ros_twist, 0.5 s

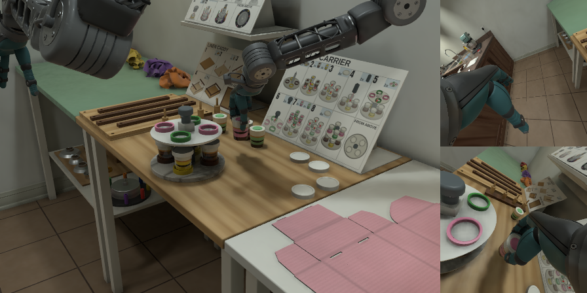R 291 -289 114, 0 0 -100, 71 -70 0, 40, tips 15 19 124, 24 73 125, 6 74 125, -10 41 57. L 632 148 282, 0 0 -100, -100 0 0, 96, tips 15 12 123, 21 -106 124, 4 -106 125, -13 -107 122. Base. Camera -246 750 551, 46 -79 -40, -87 -50 -1

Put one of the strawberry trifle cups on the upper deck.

right_twist: {linear: {x: 0.065, y: 0.052, z: 0.209}, angular: {x: 0.00, y: -0.01, z: 0.35}}
right_gripper: {position: 0.026}
right_thumb: {thumb_x: 0.000, thumb_y: 0.000, thumb_z: 0.000}
right_index: {index_x: 0.000, index_y: 0.000, index_z: 0.000}
right_middle: {middle_x: 0.000, middle_y: 0.000, middle_z: 0.000}
right_ring: {ring_x: 0.000, ring_y: 0.000, ring_z: 0.000}
left_twist: {linear: {x: 0.000, y: 0.000, z: 0.000}, angular: {x: 0.00, y: 0.00, z: 0.00}}
left_gripper: {position: 0.096}
left_thumb: {thumb_x: 0.000, thumb_y: 0.000, thumb_z: 0.000}
left_index: {index_x: 0.000, index_y: 0.000, index_z: 0.000}
left_middle: {middle_x: 0.000, middle_y: 0.000, middle_z: 0.000}
left_ring: {ring_x: 0.000, ring_y: 0.000, ring_z: 0.000}
cmd_vel: {linear: {x: 0.000, y: 0.000}, angular: {z: 0.000}}
